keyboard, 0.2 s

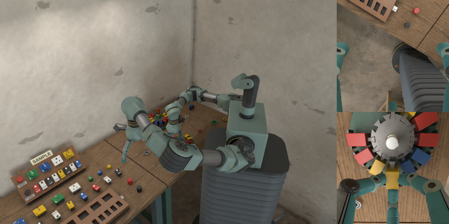R 13 1062 1277, 2 100 3, 29 2 -96, 18, tips 0 -19 146, 15 8 146, -12 7 145. L -152 779 872, 0 100 0, -29 0 96, 142, tips 0 82 147, 71 -41 147, -71 -41 147. Base. Camera 1159, -1 55 84, 100 2 0

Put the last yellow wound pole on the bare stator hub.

R> d1 f2 x15
